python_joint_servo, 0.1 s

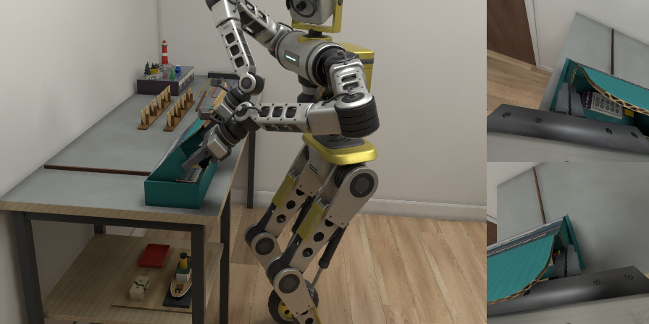R joints 126 -12 -128 122 -102 70 161, 367 -27 900, 60 -25 -76, -47 -88 -8, 2. L joints 73 72 -92 128 35 -44 62, 469 214 899, 70 -28 -66, -30 -95 8, 2. Torso joints 373. Base. Camera 711 1482 1405, -28 -89 -36, -96 29 3
right.servo_j([2.205, -0.211, -2.231, 2.121, -1.772, 1.220, 2.803])
right.gripper.move(0.002)
left.servo_j([1.276, 1.259, -1.600, 2.233, 0.619, -0.762, 1.080])
left.gripper.move(0.002)
torso.move(0.373)
base.move(0.000, 0.000, 0.000)

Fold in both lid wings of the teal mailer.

right.servo_j([2.188, -0.226, -2.233, 2.123, -1.795, 1.243, 2.835])
right.gripper.move(0.000)
left.servo_j([1.259, 1.264, -1.601, 2.233, 0.585, -0.744, 1.100])
left.gripper.move(0.000)
